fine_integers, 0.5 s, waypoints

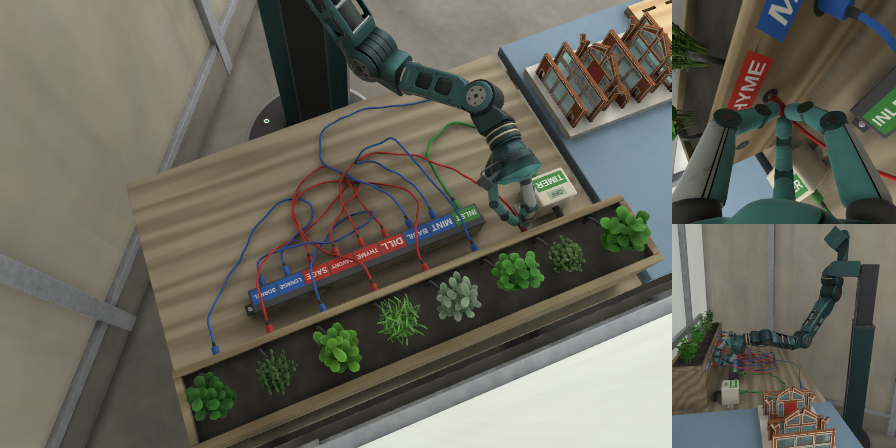R 548 496 130, 64 30 -71, -65 -29 -70, 6, tips 0 -14 153, 9 5 152, -9 5 152. Base. Camera 938 197 1057, -36 -6 -93, -6 100 -4
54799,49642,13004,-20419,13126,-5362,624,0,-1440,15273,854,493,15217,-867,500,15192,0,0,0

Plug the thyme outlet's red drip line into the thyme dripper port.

55737,49885,13019,-20404,13112,-5367,0,0,-1451,15276,-419,-191,14490,403,-182,14475,1,0,-1
